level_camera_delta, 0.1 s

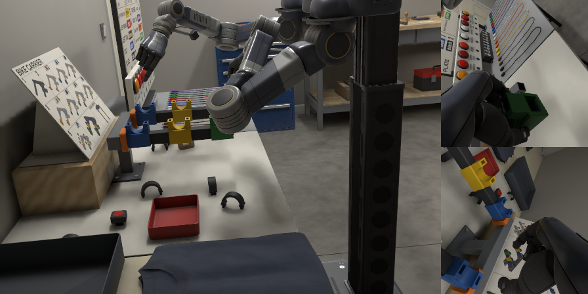R -256 265 1460, -50 87 -1, 4 0 -100, 33, tips 15 14 124, 15 79 125, 6 44 74, -10 40 66, -22 39 60. L 34 339 1414, -35 93 -8, 19 -1 -98, 23, tips 16 -20 124, 14 -71 125, 7 -45 63, -10 -42 56, -22 -41 51. Base. Camera 560, -3 34 94, 100 8 0

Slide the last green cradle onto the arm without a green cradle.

R500500500500500500500t500500500i500500500m500500500r500500500l500500500 L523525543500510500485t500479495i504520495m500500500r500500500l500500500 B500500500
